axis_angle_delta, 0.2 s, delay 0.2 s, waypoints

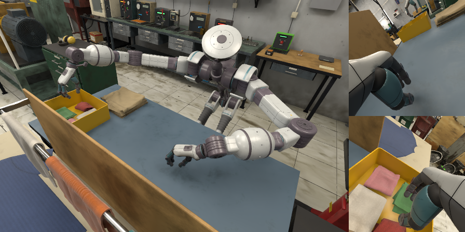R 863 -674 178, -10 1 -100, 100 -2 -10, 46, tips 21 25 153, 30 92 155, 6 92 155. L 806 147 65, 10 -22 -97, -41 88 -24, 25, tips 21 -36 153, 30 -80 155, 6 -81 154. Base. Camera 1312 462 825, -65 -45 -61, -60 80 5

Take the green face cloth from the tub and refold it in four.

right position: 2.4 -3.2 -2.0; rotation: -0.18 0.08 -0.98 1.9; gripper: 4.8; thumb: 0.0 -0.1 0.0; index: 0.0 0.1 0.0; middle: 0.0 -0.1 0.0
left position: 0.0 0.0 0.0; rotation: 0.80 0.60 0.01 0.9; thumb: 0.0 0.0 0.0; index: 0.0 0.1 0.0; middle: 0.0 0.0 0.0
base: 0.0 0.0 0.0
